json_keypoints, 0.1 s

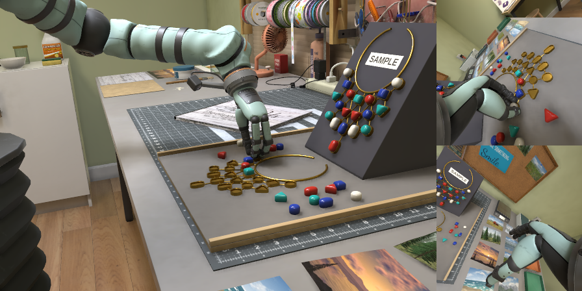R 464 56 325, 0 0 -100, 100 0 0, 81, tips 13 -10 103, 18 89 104, 3 90 105. L 457 373 28, 0 0 -100, -56 83 0, 9, tips 13 -26 105, 18 -48 105, 3 -49 106. Camera 485 -395 286, -11 95 -30, 99 10 -7
{"right": {"points": [464.1, 56.0, 444.9, 413.5, 55.7, 325.1, 514.1, 55.8, 324.8], "thumb": [12.6, -10.3, 103.3], "index": [17.8, 89.0, 104.3], "middle": [3.4, 89.6, 105.3]}, "left": {"points": [456.6, 373.1, 147.6, 448.4, 385.4, 27.6, 464.7, 361.2, 27.6], "thumb": [13.5, -26.4, 105.2], "index": [18.0, -47.6, 105.3], "middle": [3.2, -48.7, 105.5]}}

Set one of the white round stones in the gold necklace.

{"right": {"points": [464.3, 56.0, 445.1, 413.6, 55.7, 325.3, 514.2, 55.8, 325.0]}, "left": {"points": [456.2, 374.2, 147.6, 447.0, 388.0, 27.7, 465.2, 360.8, 27.6], "thumb": [13.5, -24.4, 105.2], "index": [18.0, -49.4, 105.1], "middle": [3.2, -51.7, 105.5]}}
